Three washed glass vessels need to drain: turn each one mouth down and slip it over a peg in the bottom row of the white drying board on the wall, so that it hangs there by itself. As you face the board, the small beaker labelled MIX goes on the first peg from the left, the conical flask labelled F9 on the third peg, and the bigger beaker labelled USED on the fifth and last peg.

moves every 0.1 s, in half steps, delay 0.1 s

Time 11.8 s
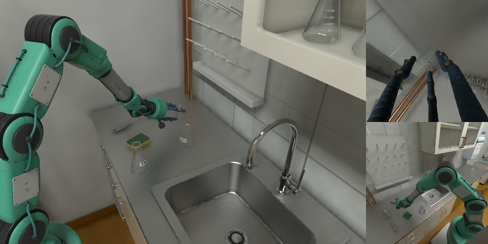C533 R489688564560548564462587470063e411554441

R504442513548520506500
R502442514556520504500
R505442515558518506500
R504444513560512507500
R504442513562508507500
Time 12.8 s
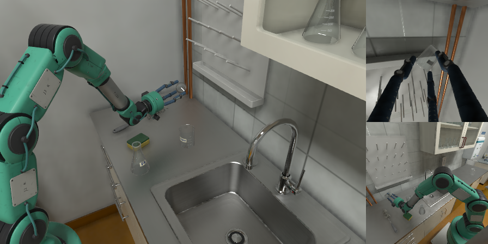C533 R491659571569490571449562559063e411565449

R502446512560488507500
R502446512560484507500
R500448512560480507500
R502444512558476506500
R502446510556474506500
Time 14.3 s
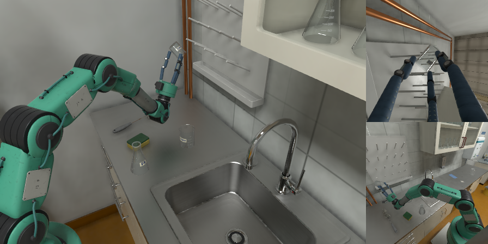C533 R491619580529413541404473511063e430595468

R500452510533448492500
R500454510531448490500
R504460509526452489500
R506466509523458490500
R508476509515466493500
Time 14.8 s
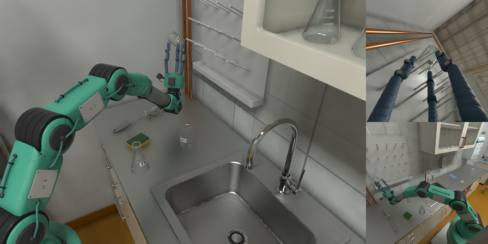C533 R491608582507403523409485462063e437608474

R507484507509474494500
R509492506506486497500
R509498504504494499500
R505502503
R502498500500500500500
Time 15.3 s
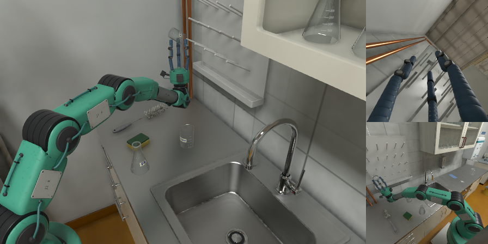C533 R493605584500401516416491446063e439615475

hold
hold
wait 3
R502502500
R509506503
R518512507
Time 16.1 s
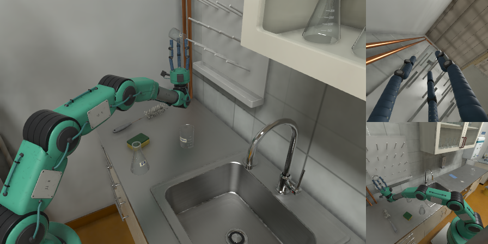C533 R494605584500401516416491447063e439616475

R526516511
R535522516
R540524519
R540528521
R531522517
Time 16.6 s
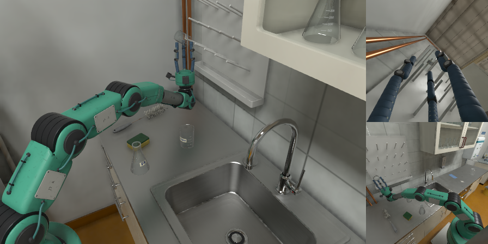C533 R502611588499401516416492447063e445627479

R518512507
R504502501
hold
hold
hold
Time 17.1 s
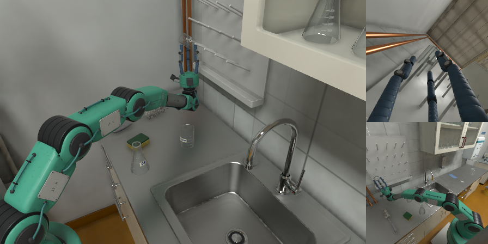C533 R505613590500401516416491447063e446629479

R509508504
R516516507
R516518507
R507510503500500500517
hold
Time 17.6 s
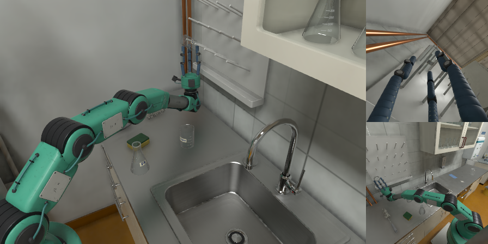C533 R507616591500401516416492447063e447634481

hold
hold
hold
hold
hold
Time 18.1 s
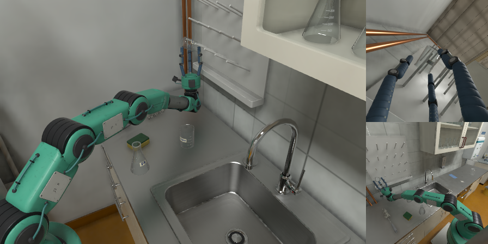C533 R507616591500401516416491447080e447634481

hold
R495500497
R486502492
R473502485498502500500
R460500479498504498500
R451494474495510495500
R444490473493514493500
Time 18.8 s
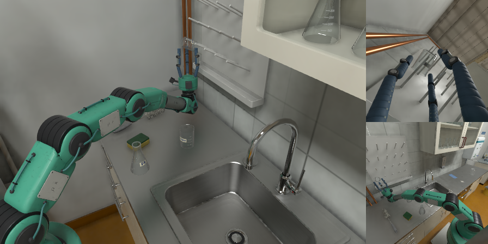C533 R501617588500402518415491449080e444626478

R440484470490520490500
R435478469487528486500
R437476467485532484500
R438474462482536481508
R443476457480540479500
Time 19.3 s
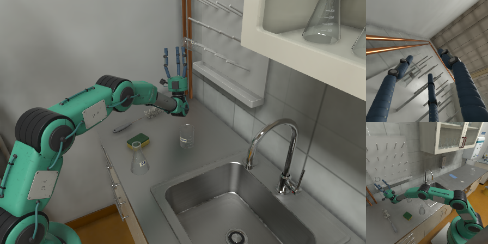C533 R486612580497405530405494470080e436606466

R449480452477542476500
R452486448477544472500
R461496440476544470500
R467504433476544468513
R472512424473546464500
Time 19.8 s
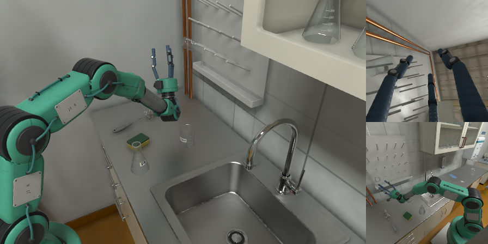C533 R474610566493415552401513508080e429585446

R478522414473546462500
R484532401472548456500
R491542396469546453505
R496552389469544451500
R500560386469540451500
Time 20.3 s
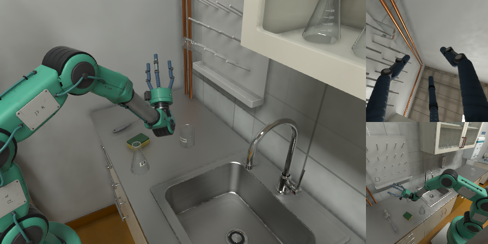C533 R470617542492434575423551538098e422569420

R501570384470538448500
R503570384470534448504
R504576386470530448500
R504578387470526448500
R502582388470522448500
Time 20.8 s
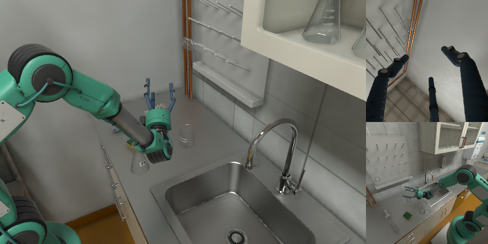C533 R471636513495459591467587538102e415562397

R498584389470518448505
R492584390470516448500
R487586393470514446500
R477588394470510446500
R471588396470506446505
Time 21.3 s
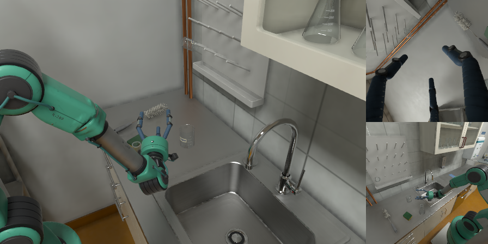C533 R469657485497485599515598515107e407561382

R459588400470502446500
R453584407472500448500
R449582422473498454500
R452574438476496460500
R458562457480494467500
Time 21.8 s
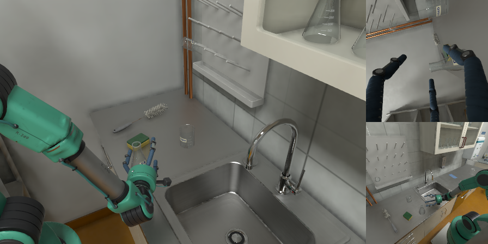C533 R458679461498509600556583494112e395562374

R467548474486494476500
R482534489492496487500
R492520499
hold
R498502502498500500500
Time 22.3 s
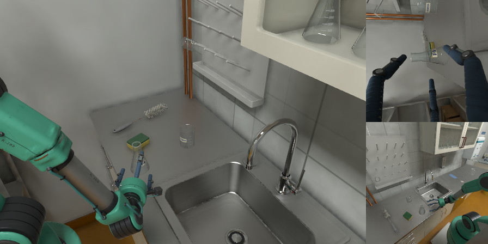C533 R452688457497517599568573490112e393564374

R500500500
hold
R500500502
R500502510
R500506524
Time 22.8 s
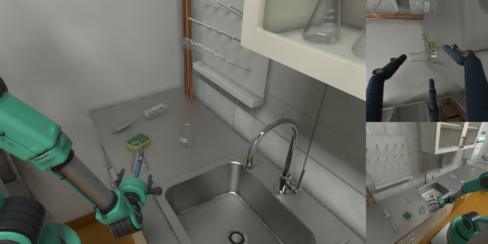C533 R452688457497517598568573489112e393564374

R500512543
R499514559
R498514565
R499514561
R497514551
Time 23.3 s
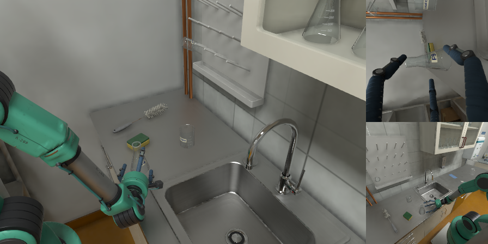C533 R452691470497517598568573489112e397567378

R497512539
R496506525
R499504514
hold
hold
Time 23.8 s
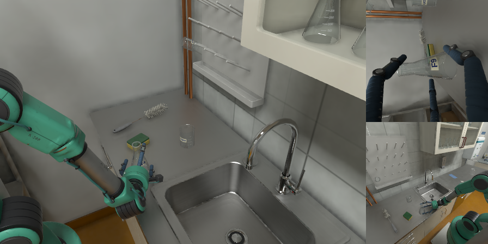C533 R451694478497517598568573489112e399568380

hold
R500500502500500500460
R501500504
hold
hold
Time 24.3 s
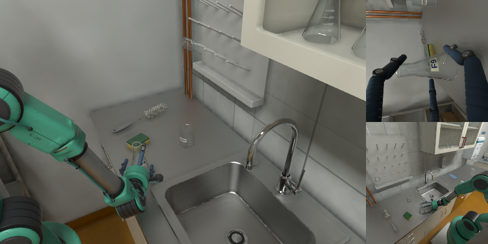C533 R451694478497517598568573489112e399568380

hold
hold
R500500500
hold
hold
R500494500
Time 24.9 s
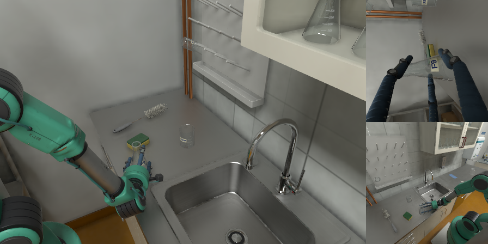C533 R451694478497517598568573489082e399568380

R500486502
R503472506503502504500
R508462509505502507500
R513450518513504514500
R521444529520506523500
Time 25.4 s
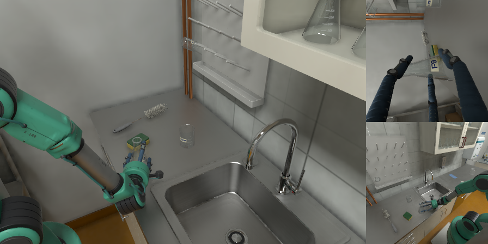C533 R452687480498514599563577491082e397566379

R532438541528510533500e524508518
R539436548534510541500e535514526
R542434553536508544500
R545432557541506547500
R547430557543502547500
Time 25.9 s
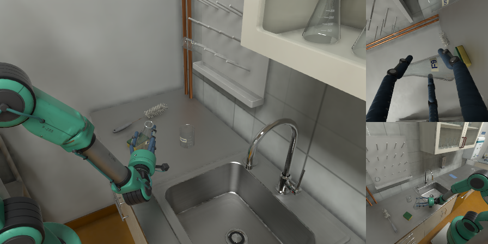C533 R462670493505486599532594512082e406569387

R546430555543498547500
R546426555545496545500
R545424555545492545500
R545424555544490543500
R546422551546486540500
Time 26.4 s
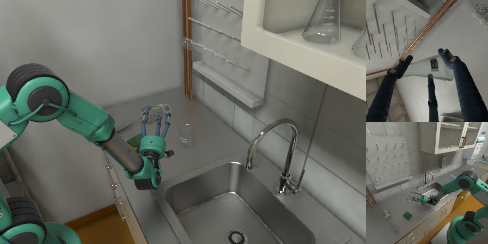C533 R474651507512454588492588547082e416575401

R544422551546484540500
R544422551546480538500
R541420549547478536500
R541420549547476534500
R537422548546474532500
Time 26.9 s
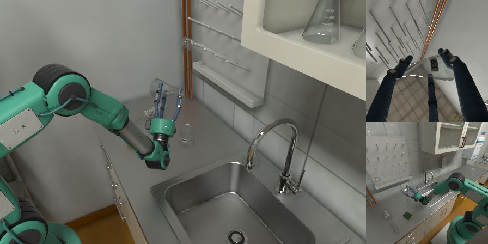C533 R485631520517427566456555572082e422581417

R537420548546472532500
R535424547548470530500
R533422545548470528500
R532424543547470526500
R530422541547468524500
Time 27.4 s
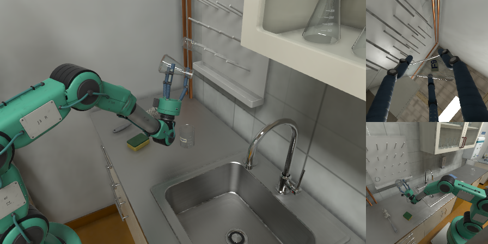C533 R493612532524410537428509569082e424587432

R528424540548466520500
R525426538548466518500
R525436538544468516500
R523444535539472513500
R521460529530478511500
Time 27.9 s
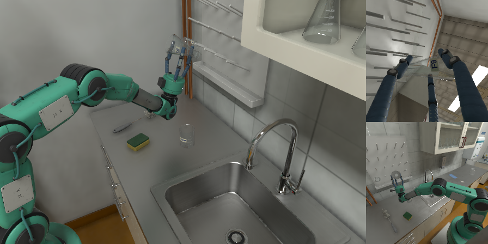C533 R500595542531405506413475543082e424593446

R518472521524482508500
R515484514513490504500
R512494508505496503500
R507498503500498502500
R502498502
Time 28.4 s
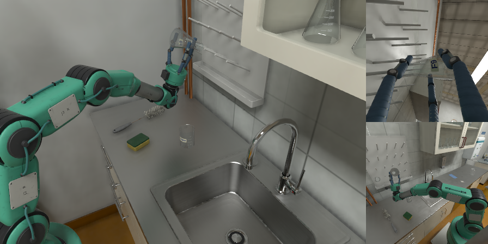C533 R503591545534406498411467531082e425595451

hold
hold
R502500502
R505504505
R512512512
R521516515
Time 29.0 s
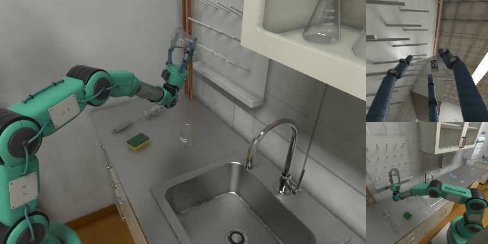C533 R504592546534406498411467531082e426597452

R532522519
R540524521
R547528524
R549532526
R552532527
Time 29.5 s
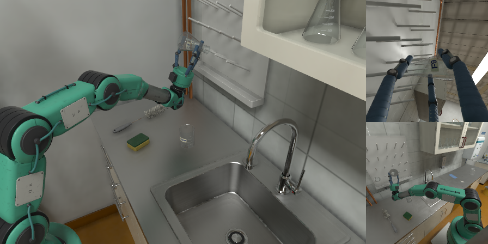C533 R514598551534406498411467531082e433606458

R552530527
R551530523
R544528520
R533522516
R523518512
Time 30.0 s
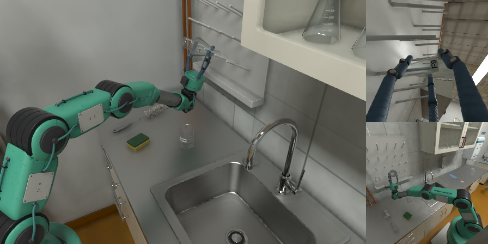C533 R526606558534406498411467531082e440618464

R511510506
R507508503498500500528
R502504502500500500500
hold
Re487538482
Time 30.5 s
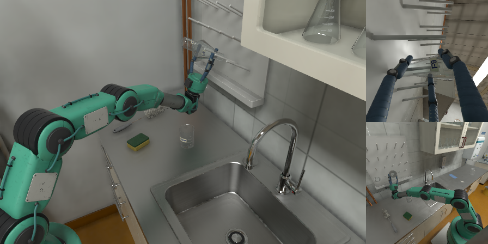C533 R529609559534406498411467531082e441620465

hold
hold
hold
hold
hold
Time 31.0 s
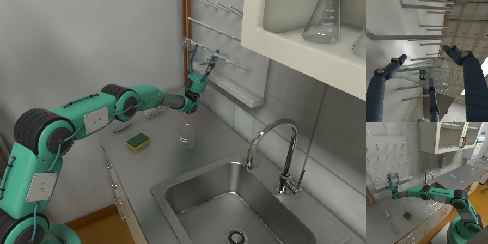C533 R529609559534406498411467531110e441620465

hold
R495502497
R491508496
R482516491
R474526489
R462532482498500500500
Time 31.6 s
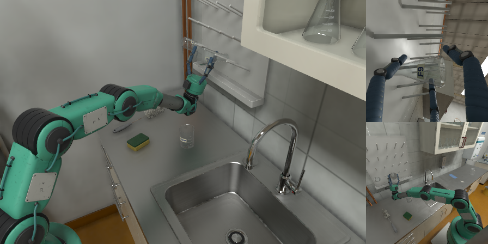C533 R525612557534406498411467531110e440619465

R454536480496502501500
R449534477491508504500
R447530479483512507500
R450526481473518509500
R454522482465522510500
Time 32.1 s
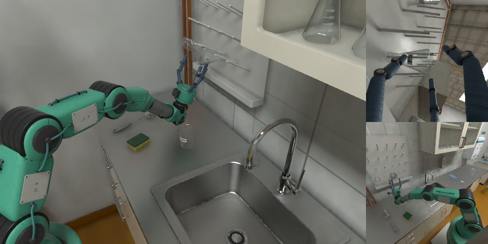C533 R513621552539408508415467542110e432611459

R461524485459526511500
R468524481455526512500
R474528480451526511493
R477530474449526509500
R478532469447526508500
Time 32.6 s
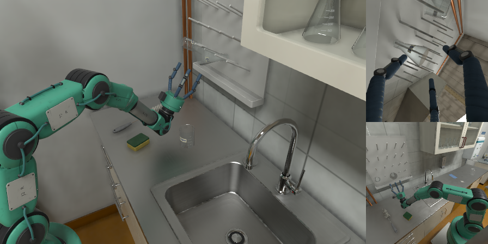C533 R505628547552422533431484571110e422594445

R481538463444524506500
R482540458442522506500
R483546452438520503500
R482550446435520502495
R485554440433518498500
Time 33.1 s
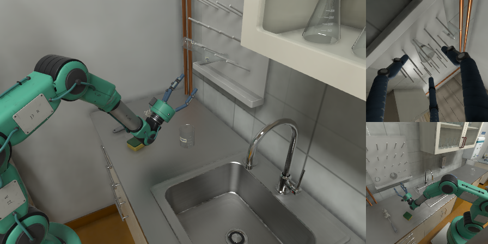C533 R500639536564448557447524581098e413576427

R483554440430514496500
R487558437430510496500
R485558438430508494500
R483560440428504495500
R483558440428500493496
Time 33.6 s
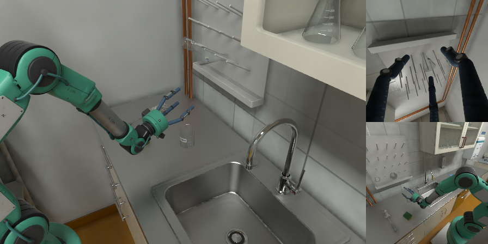C533 R496655520568486572456571555098e405560407

R481558442430496492500
R482560444430492492500
R477556449430488492500
R475556454430486494500
R475556464436486495500
